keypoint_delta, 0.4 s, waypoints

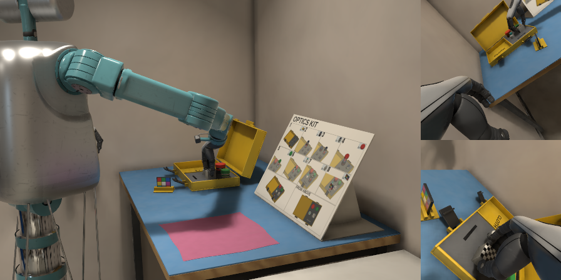R -15 421 1563, 1 100 1, -29 0 96, 27, tips 16 27 124, 21 68 125, 4 69 125. L -481 357 1678, 0 100 0, -87 0 -49, 56, tips 15 -11 124, 21 -82 125, 4 -82 125. Base. Camera 480, -1 19 98, 100 3 0

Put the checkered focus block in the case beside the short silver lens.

R500506500496500514505501486t502517496i499488497m500494498 L500500500504500501496500497t500500500i500500500m500500500
